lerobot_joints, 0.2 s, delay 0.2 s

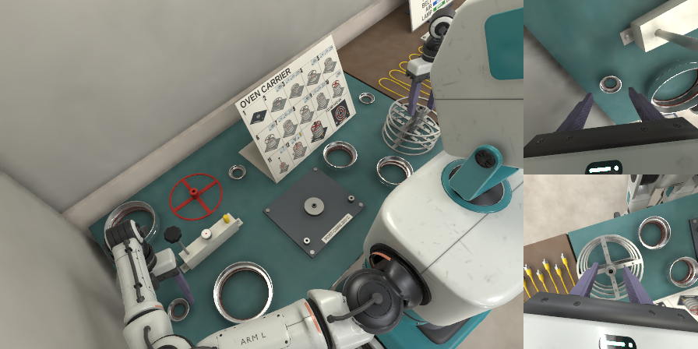R joints 105 75 -100 107 -76 100 -129, 364 -380 134, -19 6 -98, 32 95 0, 58. L joints 98 75 -110 82 91 -100 -6, 342 548 53, -38 8 -92, -20 -98 0, 84. Torso joints 384. Base. Camera 31 403 895, 49 -27 -83, -58 -81 -8
{"right_j1.pos": 105.1, "right_j2.pos": 75.1, "right_j3.pos": -100.4, "right_j4.pos": 106.8, "right_j5.pos": -76.2, "right_j6.pos": 100.1, "right_j7.pos": -128.6, "right_grip.pos": 45, "left_j1.pos": 97.6, "left_j2.pos": 75.5, "left_j3.pos": -110.2, "left_j4.pos": 81.9, "left_j5.pos": 91.4, "left_j6.pos": -100.3, "left_j7.pos": -5.8, "left_grip.pos": 66, "t1.pos": 384.3, "forward.pos": 0.0, "left.pos": 0.0, "turn_left.pos": 0.0}

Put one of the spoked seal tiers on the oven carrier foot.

{"right_j1.pos": 106.7, "right_j2.pos": 75.0, "right_j3.pos": -103.7, "right_j4.pos": 106.9, "right_j5.pos": -76.3, "right_j6.pos": 98.4, "right_j7.pos": -128.9, "right_grip.pos": 45, "left_j1.pos": 97.5, "left_j2.pos": 75.4, "left_j3.pos": -110.2, "left_j4.pos": 81.8, "left_j5.pos": 91.4, "left_j6.pos": -100.1, "left_j7.pos": -5.8, "left_grip.pos": 66, "t1.pos": 385.2, "forward.pos": -0.2, "left.pos": 0.0, "turn_left.pos": 0.0}
